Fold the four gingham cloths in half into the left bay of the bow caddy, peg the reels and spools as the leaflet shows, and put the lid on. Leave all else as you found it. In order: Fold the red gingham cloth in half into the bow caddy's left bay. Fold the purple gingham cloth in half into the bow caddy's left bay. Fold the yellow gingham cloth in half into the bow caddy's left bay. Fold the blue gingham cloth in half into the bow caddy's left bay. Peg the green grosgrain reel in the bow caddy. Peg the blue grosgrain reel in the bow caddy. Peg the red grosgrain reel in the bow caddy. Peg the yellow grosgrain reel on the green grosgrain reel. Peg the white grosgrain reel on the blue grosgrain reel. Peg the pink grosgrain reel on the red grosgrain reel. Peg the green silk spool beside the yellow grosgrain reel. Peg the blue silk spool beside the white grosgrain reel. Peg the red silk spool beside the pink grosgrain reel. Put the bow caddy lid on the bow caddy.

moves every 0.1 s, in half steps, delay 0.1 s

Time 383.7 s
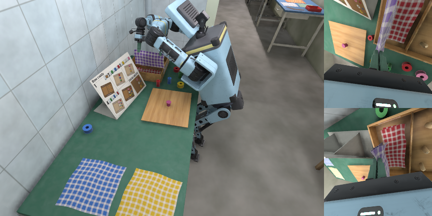C543 R455674600492593464521537590002e529636653 L500675590492593463521538590002e489616535

hold
hold
hold
hold
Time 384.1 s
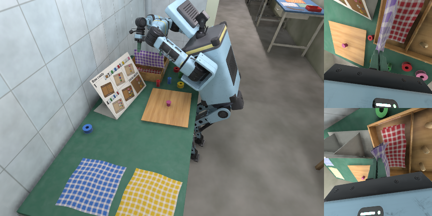C543 R455674600492593464521537590002e529636653 L500675590492593463521538590002e489616535

hold
R492504501 L492504501
R484508502 L484508502
R475512503 L475512502
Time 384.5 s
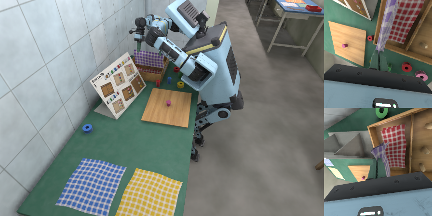C543 R454675601492593463521537590002e528637651 L498676590492593463521538590002e488616535

R469514504500502500500 L468514502
R465516503 L465516503500502500500
R463518504 L463518504
R471524499501502502500 L471524497
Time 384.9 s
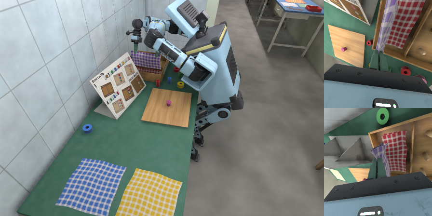C543 R446678601492593463521538590002e524639643 L491680591492593463521538590002e487620534

R481530490 L482530488
R490532485 L491532482
R494532479 L494532481
R494534481 L494532481e490508485
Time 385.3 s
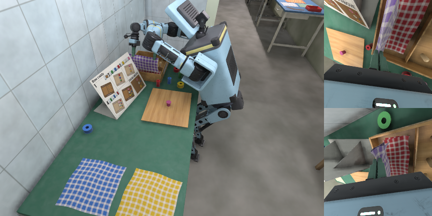C543 R443685598491593464522537590002e522643639 L488686588491593463521538590002e484623531

R494534481 L494534481e491504484
R496534480 L494532481e490510485
R494530481 L497532482
R496526484 L498528486
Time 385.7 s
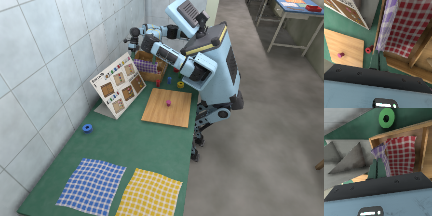C543 R442692594491593464522538590002e521647636 L487694583491593463521538590002e482625528

R497522488 L497522488
R500516494 L497516493
R499512496 L499512496
R499510498 L500510500
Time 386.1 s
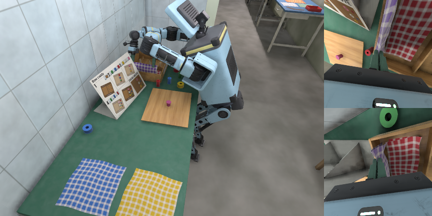C543 R442696592491593464522537590002e521649635 L486698581491593463521538590002e481627527

R500510500 L501510502
R503510507 L502508506
R503508514 L503508512
R504506516 L504506516
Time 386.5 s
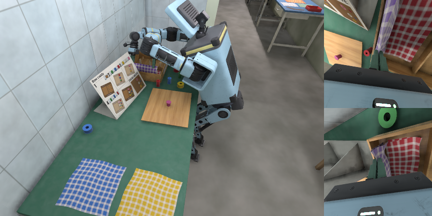C543 R442698593491593464522537590002e521650636 L487700583491593463521538590002e481628529

R504504516 L505506517
R504504516e501496513 L504504516
R505506517e502496514 L502504516
R502506516 L502506516
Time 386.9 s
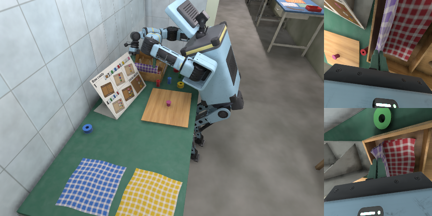C543 R443699597491593464522537590002e522650640 L487701586491593463521538590002e482630532

R504506516 L504506516
R504506516 L504506516
R504506516 L504506516
R503506514 L504506516
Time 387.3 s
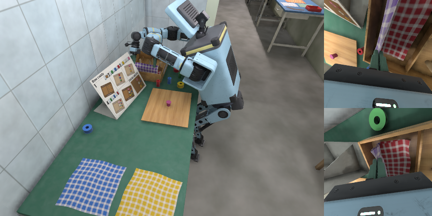C543 R444701600491593464521538590002e523651643 L488702590491593463521538590002e483631536

R503506514 L503506514
R503504512 L502504510
R501502508 L500504506
R501502504 L501502504
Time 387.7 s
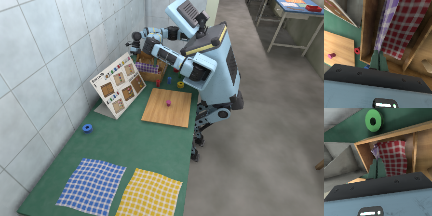C543 R444702603491593464521538590002e524651645 L489703592491593463521538590002e484633538

hold
hold
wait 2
R500502504 L501502504
R501504508 L501504508
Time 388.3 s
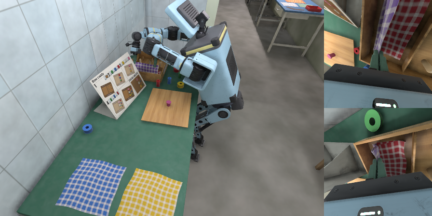C543 R444702603491593464522537590002e524652645 L489703593491593463521538590002e484633538

R503508514 L503508512e506502510
R504510516 L504510516e509504516
R505512517 L506512519e510508520
R506512519 L504514520e510510520
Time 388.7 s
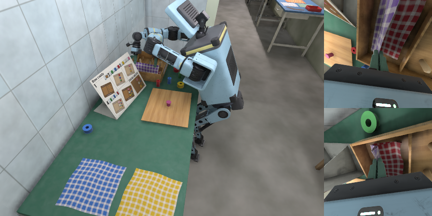C543 R445704607491593464522538590002e525653647 L490705596491593463521538590002e486634542

R506516519 L506514519
R503514518 L505514517
R504516516 L504518516
R504518516 L502518514
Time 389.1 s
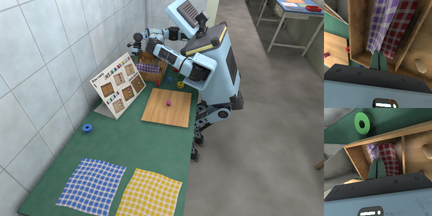C543 R446707611491593464521538590002e526655650 L491709600491593463521538590002e488637546

R503520514 L503520514
R503520512 L503520514
R503520512 L503520512
R503520512 L502520510
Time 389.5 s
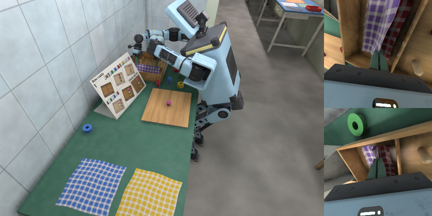C543 R447712613491593463521538590002e527657652 L491713603491593463521538590002e489640549

R502522510 L504522509
R503522507e501504502 L501522508
R503522507 L503522507
R500518506 L502520506
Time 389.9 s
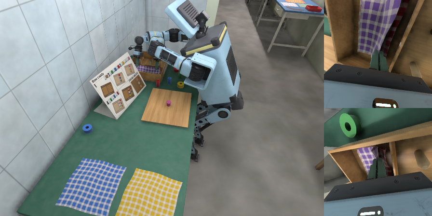C543 R447716615491593464521538590002e528659653 L492718605491593463521538590002e491644551

R500516506 L501516504
R501510504 L500510504
R501506502 L499506503
hold
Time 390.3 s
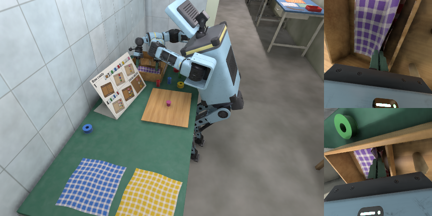C543 R448719616491593464522538590002e528660653 L492720606491593463522538590002e491646552

hold
hold
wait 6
R500500500500500500515 L500500500500500500515
hold
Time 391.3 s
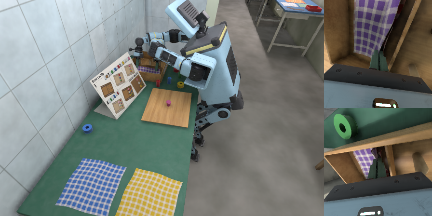C543 R448719616491593464521538590004e528660653 L492720606491593464522538590002e491646552

hold
hold
hold
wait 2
Le497510497
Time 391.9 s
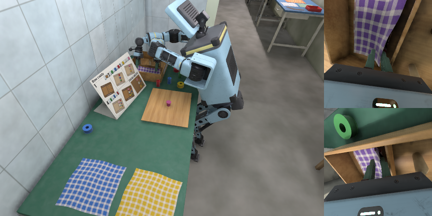C543 R448719616491593464521538590017e528660653 L492720606491593464522538590017e491646552

Le493522494
L500500500e493524494
R501494502 L501496502e499506498
R501490504 L501490504e503492503
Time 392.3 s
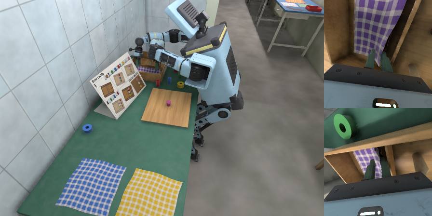C543 R448719616491593464521538590017e528660653 L492720606491593464522537590017e490649551

R502484506 L503484507e506486504
R503480507 L503480507
R501476508 L501476508
R501474508500500500503 L501472508500500500503
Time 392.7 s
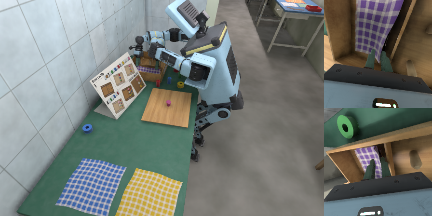C543 R448715618491593464522537590017e528658654 L492716607491593463522538590017e492646552

R501466508504500499500 L503466507504500499500
R502458506507500497505 L502458506507500497506
R500446500512500497500 L498446501512500497500
R499438498514500497507 L499440498514500497506
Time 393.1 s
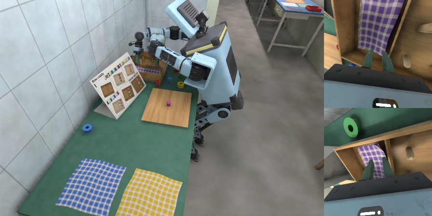C543 R448705619492595468522533592025e528652654 L493706609492595468522532592026e490641550

R500434496516500496500 L500434494516500496500
R507436495517502495506e492448480 L502436488517502495506e480454456
R512438493515510494500e500448489 L504436479516510496500e478456451
R520438490512518493507 L506438467511520496507e478464444
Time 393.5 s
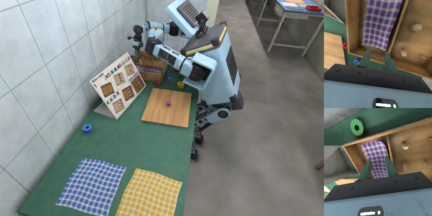C543 R450691618495598480526521594038e527642651 L493692606494598480526520594038e485632540

R526440490510524494500 L508440456510526494500
R532442489509528494506 L510442449509528494506
R534444488509530494500 L509444447509530494500
R534444488510530492507 L511444448509530494507
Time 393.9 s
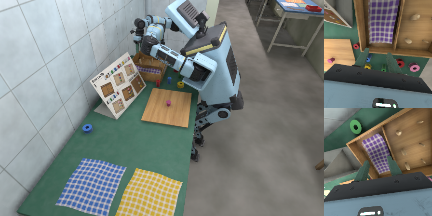C543 R456678616495599489546512588051e530632653 L495679595495599489546512588051e480626525

R533444487510530492500 L511444446508530493500
R533444487509528494505e513452495 L509444447508528493505
R532448489509526494500 L510448451507526495500
R529452491509526494503 L510452455507524495503
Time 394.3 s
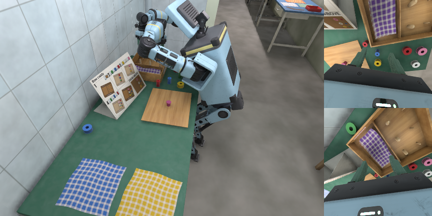C543 R464666613498600497565504576063e532623651 L497667584498600497565504576063e478623512

R522462491507520495500 L507462465505520496500
R515474494503514497500 L503474475503514497500
R507486497 L502488488
L501498497500502500500
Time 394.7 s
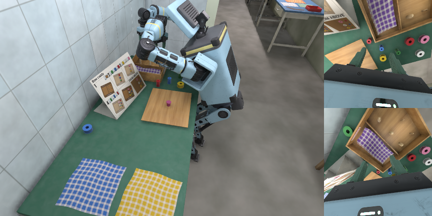C543 R467660612500600500573500568066e533619650 L499661578500600500573500569066e477622505

hold
hold
hold
B500501501
B499503501
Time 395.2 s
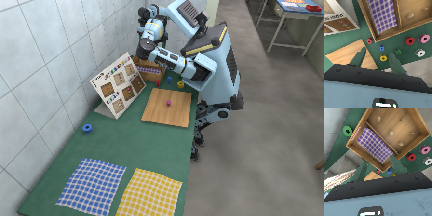C543 R467660612500600500573500569066e533619650 L499661578500600500573500569066e477622505

B499505502
B498507503
R500500500 B498509504
B498511505
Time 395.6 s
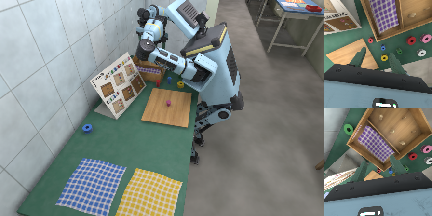C543 R466660608500600500572501569066e532619646 L498661574500600500572500569066e477622501

B497513506
B497515507
B497516508
B496518508
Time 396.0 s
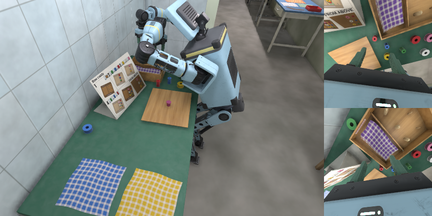C543 R464660598500600500571500571066e529619639 L496661566500600500571500571066e477622492

B495520509
B495522510
B495523511
B495525511
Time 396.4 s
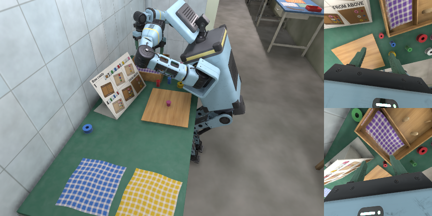C543 R461660585500600500569501573066e525619627 L494661553500600500569500573066e477622479

B494526512
B494528513
B494529514
B493531514
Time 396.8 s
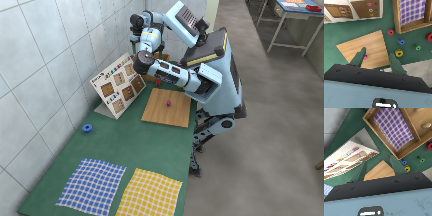C543 R458660567500600500566501575066e520619612 L492661537500600500566500575066e478622462

B493532514
B492533515
B492534516
B492535516
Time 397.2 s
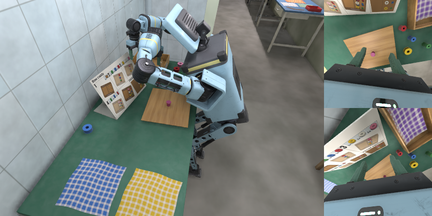C543 R455660546500600500562500578066e515619594 L491661517500600500562500578066e480622442

B492536516
B492537517
B492537517
B491538518
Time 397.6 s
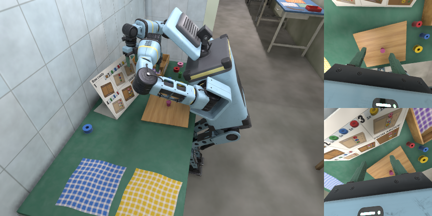C543 R453660523500600500558500582066e510619573 L490661496500600500558500581066e484622420

B491539518
B491539518
B491540518
B491540519
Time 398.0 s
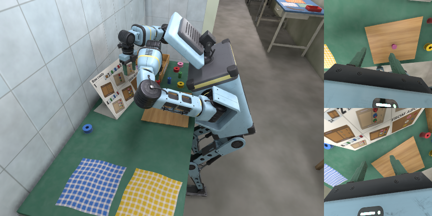C543 R452660497500600500553500585066e506619551 L491661472500600500553500585066e489622396

B491540519
B491540518
B491540518
B491540519
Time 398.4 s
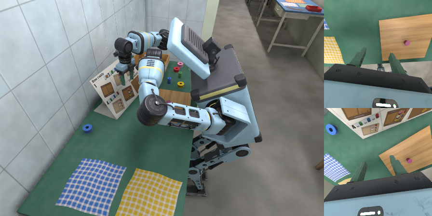C543 R453660471500600500548500587066e504619528 L493661449500600500548500587066e495622373

B491540519
B491540518
B491540518
B491538518
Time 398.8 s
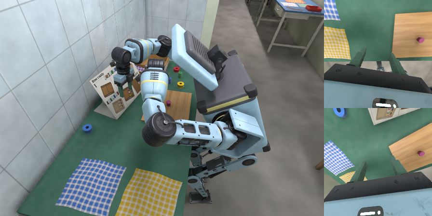C543 R455660445500600500543500590066e503619505 L496661425500600500543500590066e502622349

B491538517
B492537517
B492536517
B492536516
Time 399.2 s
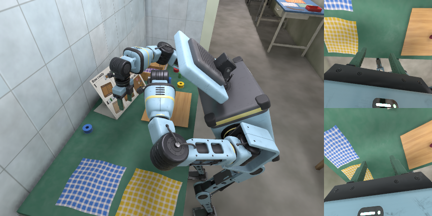C543 R458660421500600500538500592066e503619483 L500661403500600500539500592066e511622328

B492535516
B493534516
B493532515
B493531514
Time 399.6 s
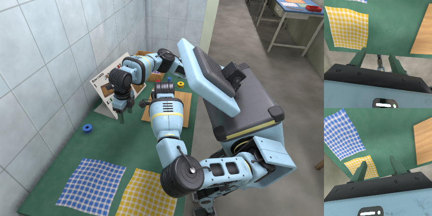C543 R462660400500600500534500594066e504619464 L505661384500600500534500594066e519622309

B493530514
B494529513
B494527512
B494526512
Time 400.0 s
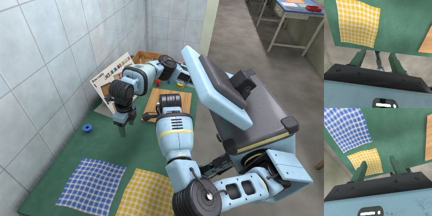C543 R466660381500600500530500595066e505619447 L510661367500600500530500595066e527622293

B495524511
B495522510
B495521510
B496520509
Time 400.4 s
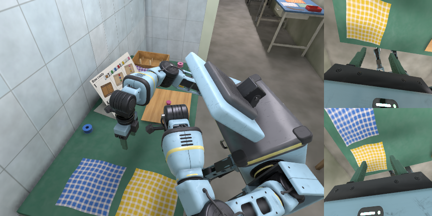C543 R470660367500600500527500596066e507619434 L514661355500600500527500596066e534622281

B496518508
B497515507
B497513507
B497512506
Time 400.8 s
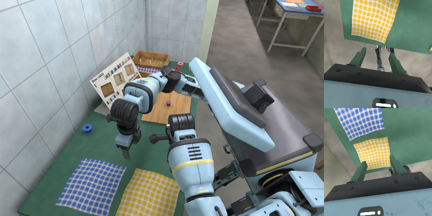C543 R473660357500600500525500597066e508619425 L518661346500600500525500597066e539622273

B498510504
B499508503
B499506503
B499504502
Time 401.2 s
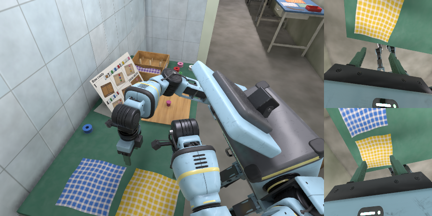C543 R475660352500600500524500597066e509619420 L519661341500600500524500597066e541622268

hold
hold
hold
hold
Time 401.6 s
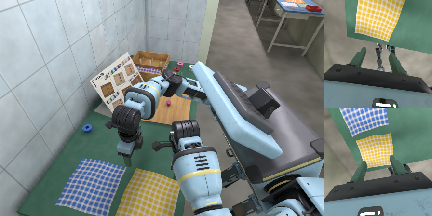C543 R475660352500600500524500597066e509619420 L520661341500600500524500597066e542622268

hold
hold
R498516498 L498516498
R497536495500502500500 L497536495500502500500
R495556493 L494556489
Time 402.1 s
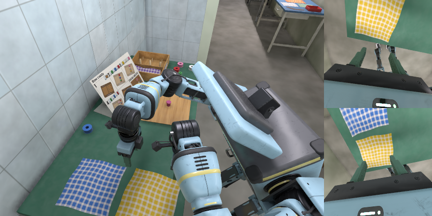C543 R475662351500600499524501597066e509621420 L520663340500600500524500597066e541624267

R496570491500502500500 L493570486500502500500
R494580489 L493578486500502500500
R494584489500504500500e489536492 L493584486500502500500e497540483
R494586487e492534490 L493586484500504500500
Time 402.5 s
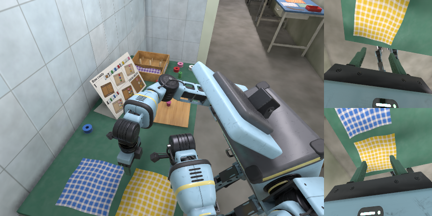C543 R473678349500600500525500597066e506629419 L518679338500600500525500597066e540633263

R494586487500504500500 L493586484
R494586489 L493586484500502500500
R494588489500502500500 L493588486500504500500
R496586489500502500500 L493586486
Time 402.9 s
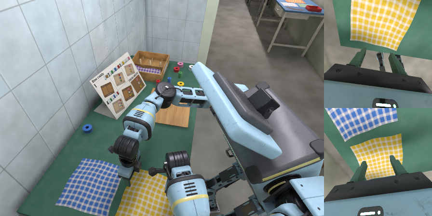C543 R472697347500600500528500596066e504639416 L517698334500600500528500596066e540644260

R496582491500504500500e497538485 L494580489500502500500e504538491
R497570495 L497570493
R498560498 L499560496
R500556500 L500556498
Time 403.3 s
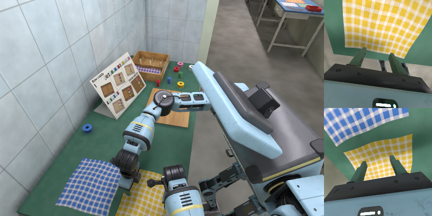C543 R471714345500600500530500595066e504647414 L516715332501600500529500596066e541652259

R500552500 L500552500
R500540500 L500540502
R500526500 L500526500
R500518500 L500518500
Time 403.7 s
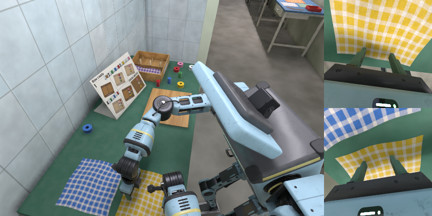C543 R471724345500600500530500596066e504653413 L515725332500600500529500596066e541658260

R500512500 L500514500
R500510500 L500510500
R500506500 L500508500
R500508500
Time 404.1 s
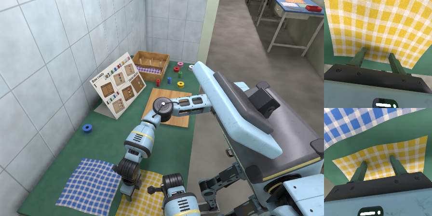C543 R471726345500600500530500595066e504654413 L516727332500600500529500596065e541659260

hold
hold
R500506500498500500494 L500508500498500500495
hold
